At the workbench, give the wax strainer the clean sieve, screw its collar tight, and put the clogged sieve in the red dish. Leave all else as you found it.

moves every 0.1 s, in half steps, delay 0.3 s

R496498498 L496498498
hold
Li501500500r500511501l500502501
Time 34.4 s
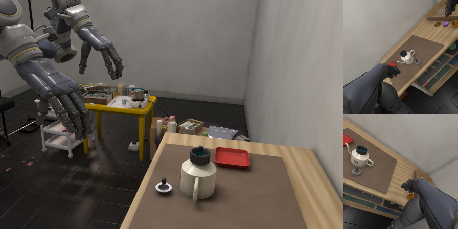C520 R447560393500600500594500465096t515488623i521606624m504606625r487607622l472604602e390525332 L446553477500600500406500535096t515512623i521394624m504394625r487393622l472396602e395546544

Li502500500m501500500r500542494l502524507
Lm502500500r502564467l506554496
Li502500500r503552448l507562468
Lr502525453l504539454
hold
Ll500499483
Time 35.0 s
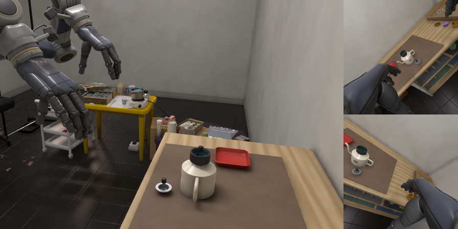C520 R447560393500600500594500465096t515488623i521606624m504606625r487607622l472604602e390525332 L446553477500600500406500535096t515512623i522395624m504394625r487421620l473410608e395546544

Lr500499497
Lr500500498l501501497 B503501502
Lr500499499l501500499 B511504506
Ll501500499 B522508512
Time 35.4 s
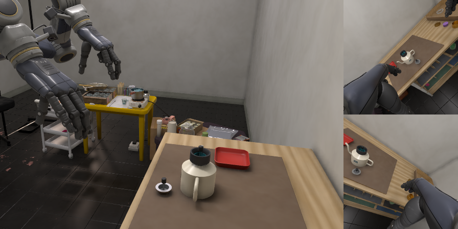C520 R447560393500600500594500465096t515488623i521606624m504606625r487607622l472604602e390525332 L446553477500600500406500535096t515512623i524395624m506394625r490460568l478461563e395546544

B532512517
B540515522
B545518525
B549519527
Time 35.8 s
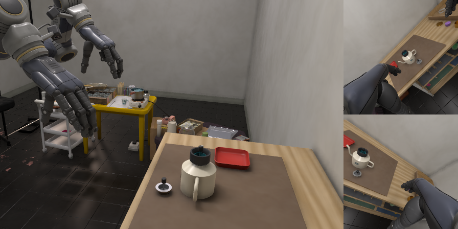C520 R449560395500600500594500466096t515488623i521606624m504606625r487607622l472604602e397525333 L447552478500600500406500534096t515512623i524395624m506394625r490460566l479461560e398546546

B550519528
B549519528
B545518526
B540515522
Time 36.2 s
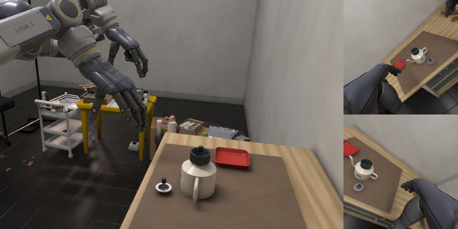C520 R473561404500600500596500473096t515488623i521606624m504606625r487607622l472604602e426525339 L465553487500600500404500527096t515512623i524395624m506394625r490460566l479461560e410546551

R494498499 B532512518
B523509513
B512505507
hold
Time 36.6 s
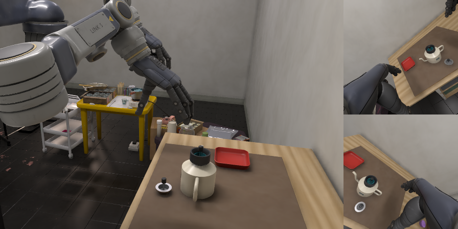C520 R501561418499600500598501482096t515488623i521606624m504606625r487607622l472604602e455525348 L485553500500600500402500518096t515512623i524395624m506394625r490460566l479461560e422546557

hold
hold
hold
hold
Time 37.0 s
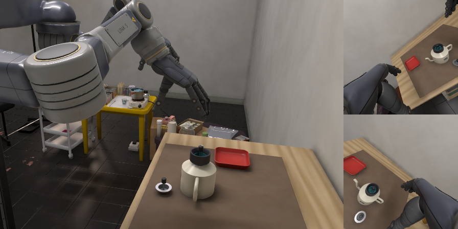C520 R508561422499600500599501484096t515488623i521606624m504606625r487607622l472604602e464525351 L490553504500600500401500516096t515512623i524395624m506394625r490460566l479461560e426546560

hold
hold
hold
hold
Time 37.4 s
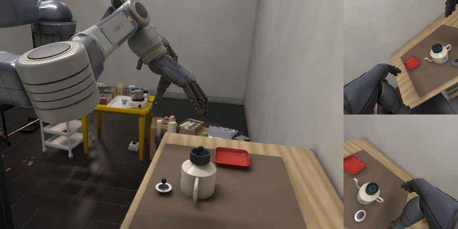C520 R507560422500600500599500484096t515488623i521606624m504606625r487607622l472604602e463525351 L489553504500600500401500516096t515512623i524395624m506394625r490460566l479461560e426546560

L496498498
R500504496503500499500 L502502492500506500500t500493501i500508501m500508500
R505512491510500498500 L511508479500520500500t500488501m500512500
R507522486520500497500 L518514462500538500500t500492501i500507501m500511500
